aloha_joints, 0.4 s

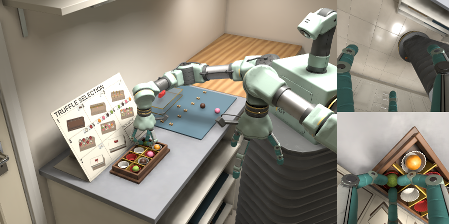R joints 65 53 -66 88 -143 114 122, 521 -366 883, 0 0 -100, 61 79 0, 21, tips 0 -20 132, 15 9 132, -15 9 132. L joints 114 43 -85 113 -111 128 -62, 409 193 1158, 0 0 -100, 0 -100 0, 142, tips 0 82 147, 71 -41 147, -71 -41 147. Torso joints 379. Base. Camera 946 860 1786, -34 -79 -50, -92 40 0
[1.992, 0.748, -1.478, 1.969, -1.935, 2.242, -1.089, 1.00, 0.000, 0.082, 0.147, 0.071, -0.041, 0.147, -0.071, -0.041, 0.147, 1.136, 0.917, -1.143, 1.544, -2.490, 1.996, 2.131, 0.15, 0.000, -0.020, 0.132, 0.015, 0.009, 0.132, -0.015, 0.009, 0.132, 0.379, 0.000, 0.000, 0.000]

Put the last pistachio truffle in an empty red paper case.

[1.993, 0.748, -1.478, 1.969, -1.935, 2.242, -1.089, 1.00, 0.000, 0.082, 0.147, 0.071, -0.041, 0.147, -0.071, -0.041, 0.147, 1.149, 0.925, -1.147, 1.557, -2.486, 2.010, 2.122, 0.20, 0.000, -0.023, 0.132, 0.020, 0.012, 0.132, -0.020, 0.011, 0.132, 0.379, 0.000, 0.000, 0.000]
